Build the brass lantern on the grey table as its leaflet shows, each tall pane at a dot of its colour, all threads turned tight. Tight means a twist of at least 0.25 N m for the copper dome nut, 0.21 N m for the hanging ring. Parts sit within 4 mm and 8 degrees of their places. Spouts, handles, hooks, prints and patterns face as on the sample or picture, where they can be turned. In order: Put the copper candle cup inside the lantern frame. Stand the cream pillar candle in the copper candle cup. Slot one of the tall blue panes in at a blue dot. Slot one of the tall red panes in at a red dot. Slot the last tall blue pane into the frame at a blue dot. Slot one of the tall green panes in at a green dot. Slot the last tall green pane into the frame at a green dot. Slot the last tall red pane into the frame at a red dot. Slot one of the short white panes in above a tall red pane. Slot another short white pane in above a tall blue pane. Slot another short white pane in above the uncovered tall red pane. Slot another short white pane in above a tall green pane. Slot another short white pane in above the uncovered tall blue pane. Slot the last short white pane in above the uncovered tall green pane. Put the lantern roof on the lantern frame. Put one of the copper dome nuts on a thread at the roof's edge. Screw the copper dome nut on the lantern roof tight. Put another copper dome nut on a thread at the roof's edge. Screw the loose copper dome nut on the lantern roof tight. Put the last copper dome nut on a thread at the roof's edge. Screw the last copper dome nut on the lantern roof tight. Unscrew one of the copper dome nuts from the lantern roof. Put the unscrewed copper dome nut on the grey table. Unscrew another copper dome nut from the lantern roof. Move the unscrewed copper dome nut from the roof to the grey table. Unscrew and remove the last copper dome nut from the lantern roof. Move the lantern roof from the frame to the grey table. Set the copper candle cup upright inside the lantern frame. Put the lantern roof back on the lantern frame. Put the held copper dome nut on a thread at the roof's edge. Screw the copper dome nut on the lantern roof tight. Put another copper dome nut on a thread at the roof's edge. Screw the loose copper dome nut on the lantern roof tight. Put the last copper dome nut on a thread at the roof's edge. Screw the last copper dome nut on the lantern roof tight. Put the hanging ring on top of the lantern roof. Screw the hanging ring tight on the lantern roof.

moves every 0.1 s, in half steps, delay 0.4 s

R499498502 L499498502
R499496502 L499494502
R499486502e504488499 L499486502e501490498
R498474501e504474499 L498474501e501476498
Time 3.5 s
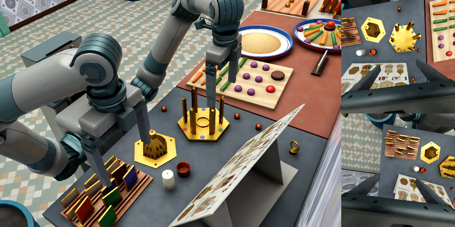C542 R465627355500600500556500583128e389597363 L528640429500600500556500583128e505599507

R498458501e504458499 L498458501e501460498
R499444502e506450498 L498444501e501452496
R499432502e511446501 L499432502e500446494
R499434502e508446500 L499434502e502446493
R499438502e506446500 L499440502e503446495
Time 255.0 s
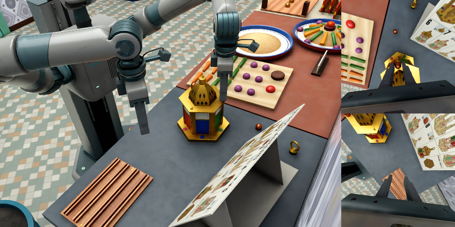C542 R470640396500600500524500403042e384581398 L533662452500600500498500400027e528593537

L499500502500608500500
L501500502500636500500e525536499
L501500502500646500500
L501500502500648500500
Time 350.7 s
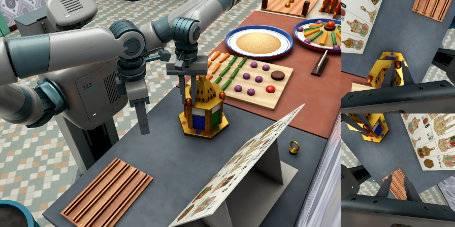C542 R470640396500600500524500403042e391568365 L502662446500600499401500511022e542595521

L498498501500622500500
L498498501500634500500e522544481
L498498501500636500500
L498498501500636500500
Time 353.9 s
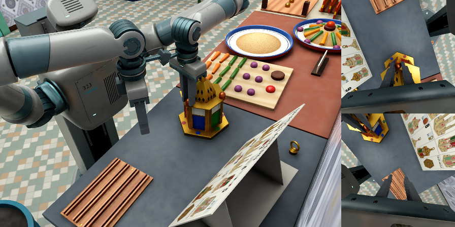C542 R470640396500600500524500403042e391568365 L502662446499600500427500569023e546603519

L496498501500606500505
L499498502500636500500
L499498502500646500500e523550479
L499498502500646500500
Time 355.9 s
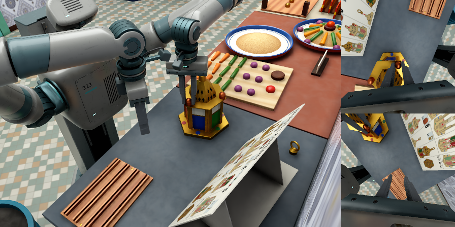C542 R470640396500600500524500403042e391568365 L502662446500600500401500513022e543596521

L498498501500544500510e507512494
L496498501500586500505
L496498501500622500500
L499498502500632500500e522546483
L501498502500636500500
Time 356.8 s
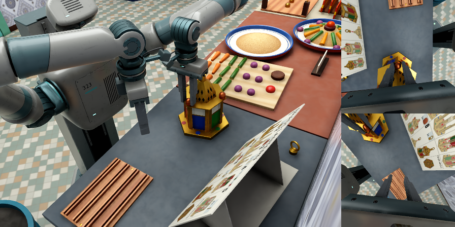C542 R470640396500600500524500403042e391568365 L502662446500600500422500562027e545601519

L498500501500460500489
L498498501500392500500
L498498501500362500500e482458518
L498498501500354500500
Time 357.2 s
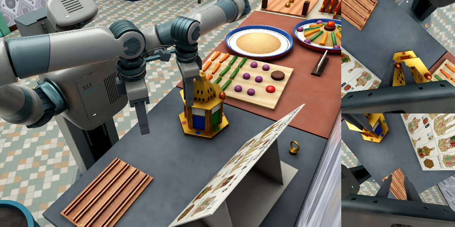C542 R470640396500600500524500403042e390568365 L502662447500600500487500599027e548608516

L498498501500354500494e476450519
L498498501500354500500
L498498501500368500500
L498498501500446500500e490482503
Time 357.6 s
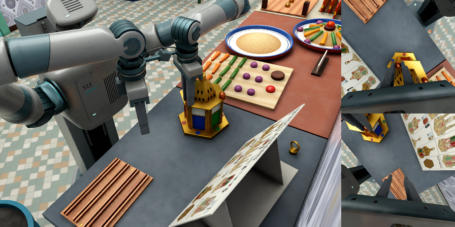C542 R470640396500600500524500403042e391568365 L502662446499600500443500582022e546603519

L498498501500536500510
L496498501500606500505
L498500501500636500500e521546479
L498500501500644500500
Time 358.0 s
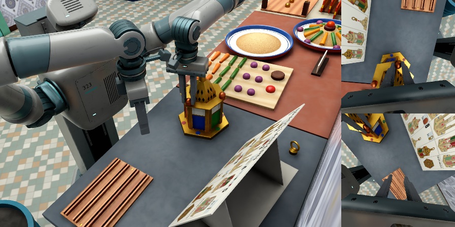C542 R470640396500600500524500403042e391568365 L502662446500600499403500525022e543597521

L499500502500646500500
L497498503500648500500e518548474
L499498502500632500500
L498498501500554500500
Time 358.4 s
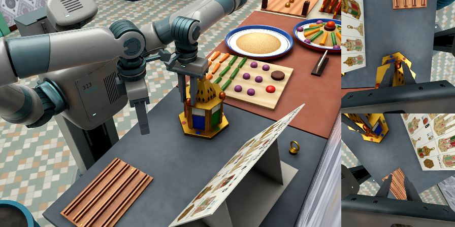C542 R470640396500600500524500403042e391568365 L502662446499600500417500556027e545600519

L498498501500464500489
L498498501502392499500e487464512
L498498501502362499500
L498498501502354499500
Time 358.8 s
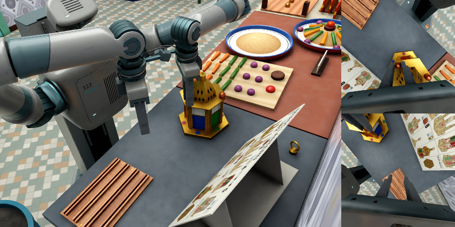C542 R470640396500600500524500403042e391568365 L502662447499600500485500599027e548608516

L498498501502354499500e478452517
L498498501502354499500
L499498502502370499500
L499498502502446499500e491482505
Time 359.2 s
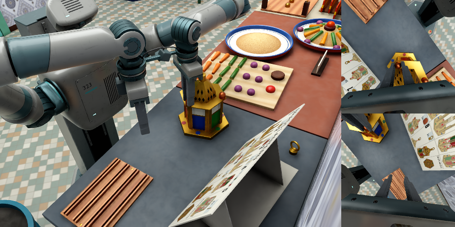C542 R470640396500600500524500403042e391568365 L502662446499600500452500588023e547604518

L499498502500536500510
L497498503500606500505
L498498501500636500500e524546481
L498500501500644500500
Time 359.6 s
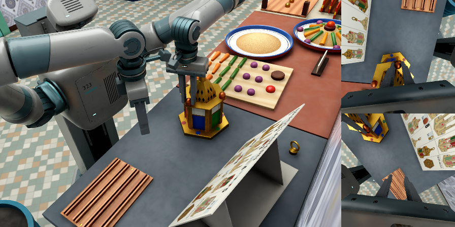C542 R470640396500600500524500403042e391568365 L502662446500600499403500525023e543597521

L498500501500646500500e521548479
L496500501500648500500
L498498501500632500500
L498498501500558500500e505518488
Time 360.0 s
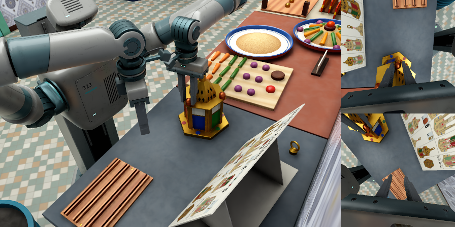C542 R470640396500600500524500403042e391568365 L502662447500600499424500565028e546602519

L498498501502470499488
L499498502502402499500
L498498501500372500500e484460517
L498498501500364500500
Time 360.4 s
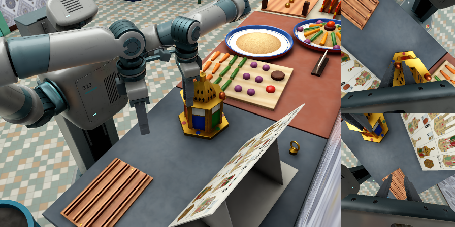C542 R470640396500600500524500403042e391568365 L502662447499600500485500599028e549608516

L498498501500362500500e478452517
L498498501500362500500
L498498501500370500500
L498498501502408499500
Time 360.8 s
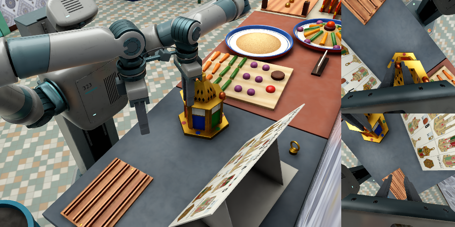C542 R470640396500600500524500403042e391568365 L502662446499600500447500585022e546603518

L499498502500450500500
L499498502500482500500
hold
hold
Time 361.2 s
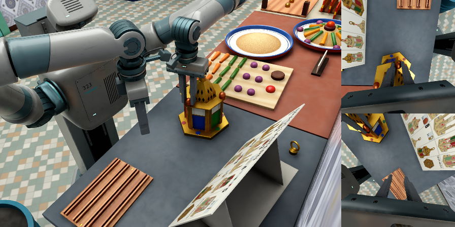C542 R470640396500600500524500403042e391568365 L502662446500600499405500533022e544598521

hold
L496498501500544500510e506510492
L496498501500586500505
L496498501500622500500
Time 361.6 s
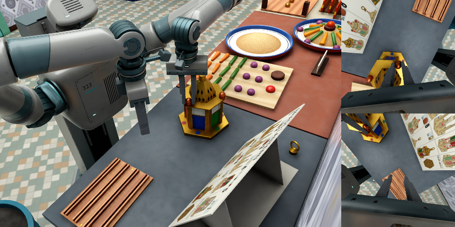C542 R470640396500600500524500403042e391568365 L502662446500600499401500511022e543596521

L498498501500632500500e522546481
L500498500500636500500
L500498500500636500500e517544481
L498498501500638500500
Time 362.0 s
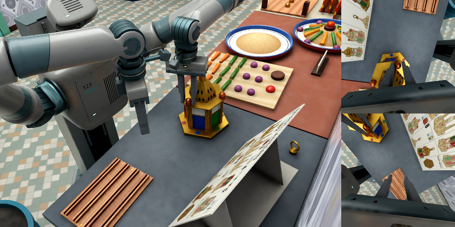C542 R470640396500600500524500403042e391568365 L502662446499600499411500546027e545599520

L499498502500622500500
L499498502500548500500e506516490
L498500501500460500489
L498498501499392498500e485462515
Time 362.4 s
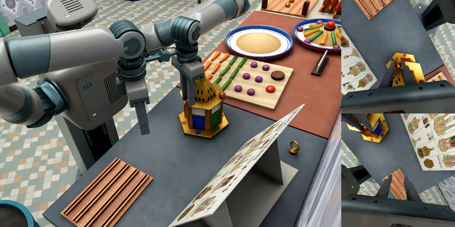C542 R470640396500600500524500403042e391568365 L502662446499600500460500592027e547605518

L498498501499362498500
L498498501500354500500e478452519
L498498501500354500500
L498498501500354500493
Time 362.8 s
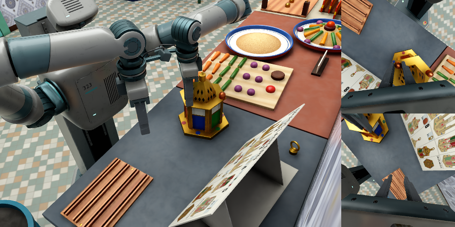C542 R470640396500600500524500403042e391568365 L502662446499600500480500598023e548608516

L498498501500368500504e477456513
L498498501500446500500
L498498501500536500510
L498498501500606500505e518538484
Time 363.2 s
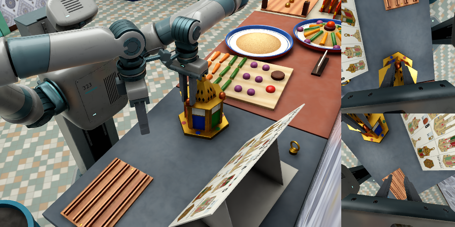C542 R470640396500600500524500403042e391568365 L502662446500600500415500552022e545601519

L498500501500636500500
L499500502500644500500e521546479
L496498501500646500500
L499498502500646500500
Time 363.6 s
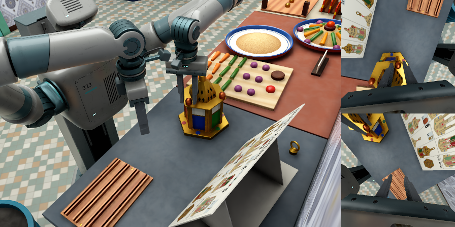C542 R470640396500600500524500403042e391568365 L502662446500600500405500530032e543596521

L498498501500632500500e517544479
L498500501500554500500
L498498501500464500488
L499498502502394499500e487466514
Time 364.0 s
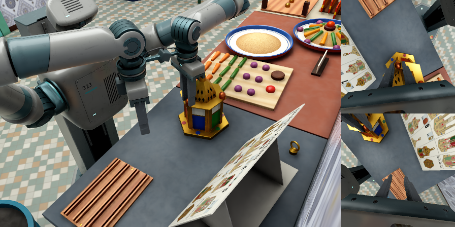C542 R470640396500600500524500403042e391568365 L502662446499600500466500594027e548606517

L499498502500364500500
L498498501500356500500
L498498501502354499500e478452517
L498498501502352499500
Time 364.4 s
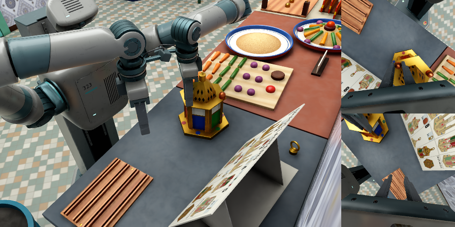C542 R470640396500600500524500403042e391568365 L502662446499600500479500598023e548608516

L498498501502368499504
L499498502502446499500e491482505
L499498502500536500510
L497498503500606500505
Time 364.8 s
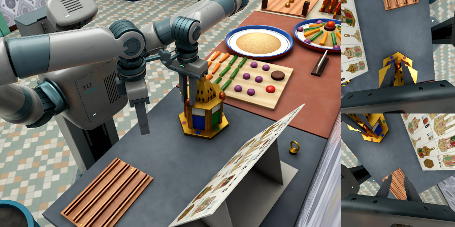C542 R470640396500600500524500403042e391568365 L502662446499600499415500552023e546601519

L498498501500636500500e524546481
L498498501500644500500
L498498501500646500500
L498500501500646500500e518548476
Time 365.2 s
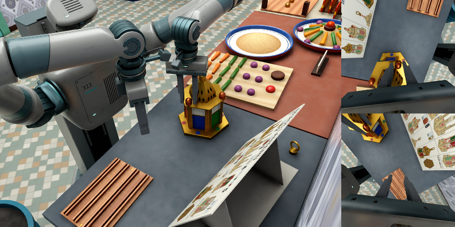C542 R470640396500600500524500403042e391568365 L502662446500600500405500530033e543597521

L498500501500632500500
L498500501500558500500
L498498501500470500488
L499498502502402499500e487466514
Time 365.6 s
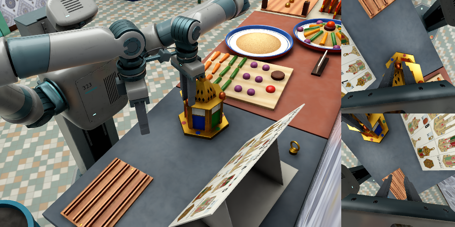C542 R470640396500600500524500403042e391568365 L502662446499600500466500594028e548606517

L499498502502372499500
L498498501502364499500
L498498501502362499500e480454516
L498498501502364499500
